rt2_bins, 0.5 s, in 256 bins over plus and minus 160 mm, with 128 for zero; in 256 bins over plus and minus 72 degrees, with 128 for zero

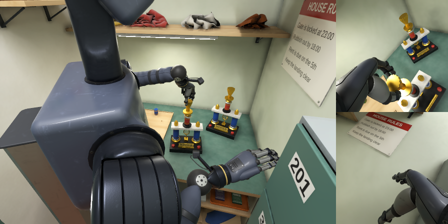R 469 -83 1137, 84 -2 -54, 54 -2 84, 96, tips 15 -12 123, 21 106 124, 4 106 125, -13 107 122, -28 104 102. L 424 404 1123, 0 0 -100, -72 -69 0, 43, tips 15 -18 125, 24 -75 125, 6 -75 125, -10 -40 66, -21 -39 59. Base. Camera 78 -360 1602, 24 80 -55, 96 -29 -1

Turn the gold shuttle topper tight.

0 128 128 128 128 128 128 0 128 128 128 128 128 128 128 128 128 128 128 128 128 128 128 128 127 128 128 129 46 196 129 113 124 127 134 127 128 134 125 128 127 125 128 128 126 128 128 128
